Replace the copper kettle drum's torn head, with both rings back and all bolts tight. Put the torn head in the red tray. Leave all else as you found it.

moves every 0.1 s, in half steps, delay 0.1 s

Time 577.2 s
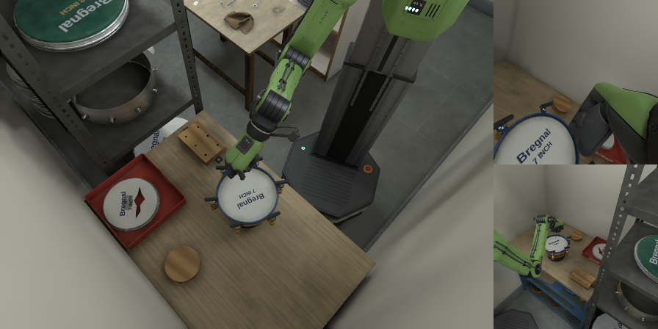C563 R501712351493599489428488432000t521544580i518546624m506543575r490540566e539695438

R578464563512494493500i500502501
R576464568511494494500
R573466571511494494500
R567470567511494494500
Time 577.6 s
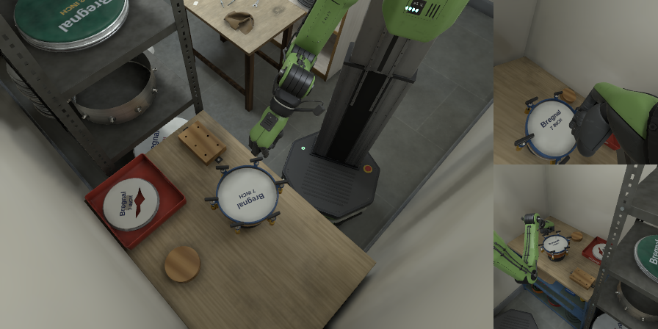C563 R516705363497600495430494429000t521544580i518548624m506543575r490540566e545698444

R543482542
hold
R502502499
hold
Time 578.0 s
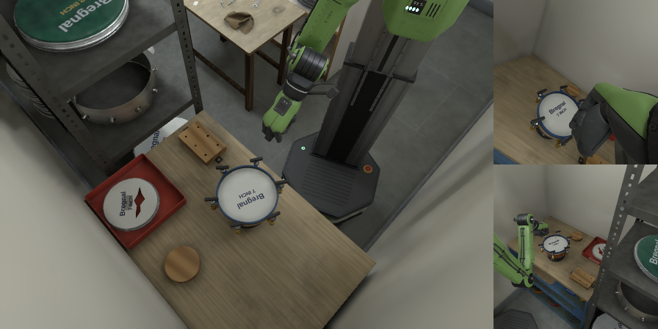C563 R525701372499600499432499427000t521544580i518548625m506543575r490540566e548699448

R502500499502500499500
Rt500500508i499509503m500500504r500500501
Rt498491529i499528505m499502520r500498513
Rt496467542i501543502m498522541r498510539
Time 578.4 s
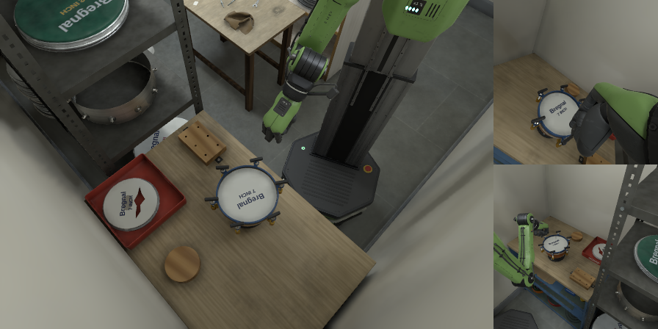C563 R525701372500600500432500427000t521544586i517553626m506543578r490540567e548699447

Rt495449532i503542499m498555543r497547553
Rt497456513i504533495m499553527r496564539
Rt498474500m500537508r499547515
Rt499489498m500517500r501521499
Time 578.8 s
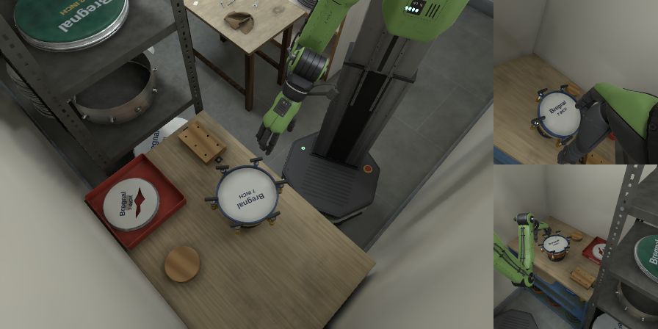C563 R525701372500600500432500427088t516494625i520600626m504595626r486591624e548699447

Rr501510498
hold
Rr500505499
hold
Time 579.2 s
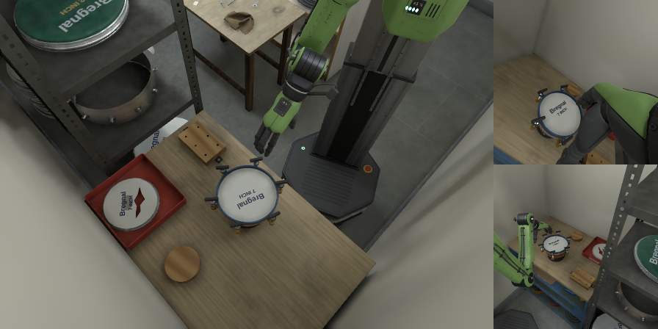C563 R525701372500600500432500427096t515487623i521604625m504606625r487606622e548699447

hold
hold
hold
hold
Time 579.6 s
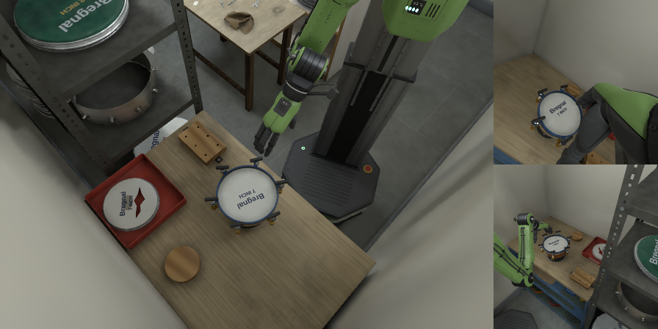C563 R525701372500600500432500427096t515487623i521604625m504607625r487607621e548699447

hold
hold
hold
hold
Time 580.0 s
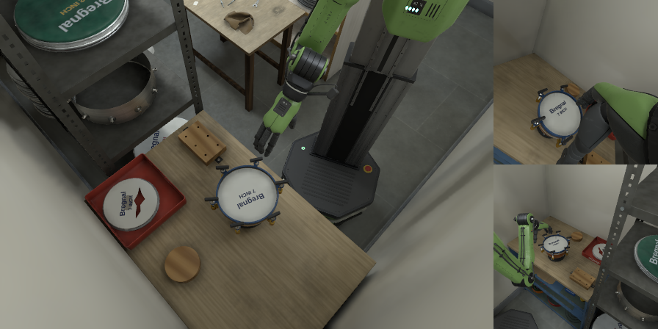C563 R525701372500600500432500427096t515487623i521604625m504607625r487607621e548699447

done
